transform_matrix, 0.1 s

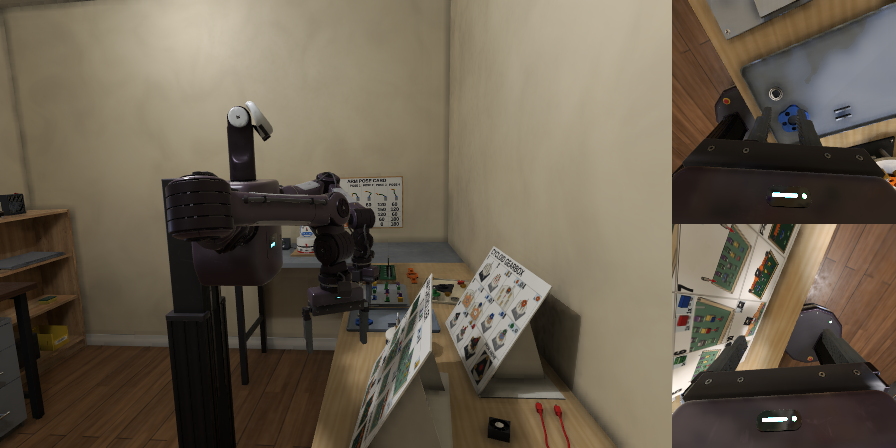R 334 -280 165, 0 0 -100, -92 -40 0, 110. L 365 250 71, 0 -1 -100, 90 -43 1, 36. Base. Camera 430 -1085 545, -11 98 -15, 99 11 -3
right matrix: 0.403 -0.915 -0.001 0.334 -0.915 -0.403 0.001 -0.280 -0.001 0.000 -1.000 0.165; gripper: 0.110
left matrix: 0.426 0.905 0.002 0.365 0.905 -0.426 -0.009 0.250 -0.008 0.005 -1.000 0.071; gripper: 0.036
base: 0.000 0.000 0.000

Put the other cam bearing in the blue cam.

left matrix: 0.426 0.905 -0.001 0.356 0.905 -0.426 -0.004 0.267 -0.004 0.001 -1.000 0.061
